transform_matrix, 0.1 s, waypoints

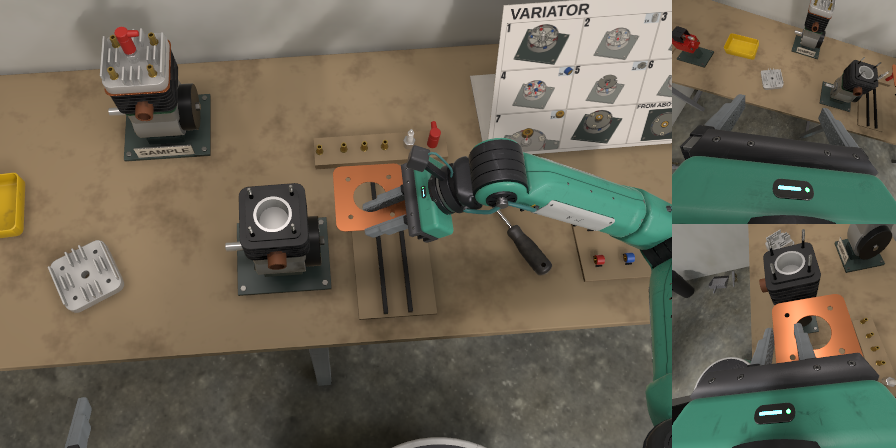R 576 -155 218, 38 66 -65, 87 -50 0, 30. L 545 351 363, 72 -29 -63, -37 -93 -1, 110. Base. Camera 305 87 1113, 31 -20 -93, -55 -83 -1
right matrix: 0.323 0.868 0.377 0.576 0.559 -0.496 0.664 -0.155 0.764 -0.003 -0.646 0.218; gripper: 0.030
left matrix: 0.582 -0.375 0.722 0.545 -0.242 -0.927 -0.286 0.351 0.776 -0.008 -0.631 0.363; gripper: 0.110
base: 0.000 0.000 0.000

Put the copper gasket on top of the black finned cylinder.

right matrix: 0.321 0.866 0.383 0.585 0.557 -0.500 0.664 -0.121 0.766 0.000 -0.643 0.253; gripper: 0.000
left matrix: 0.582 -0.375 0.721 0.545 -0.242 -0.927 -0.287 0.351 0.776 -0.008 -0.630 0.363
base: 0.000 -0.001 0.000
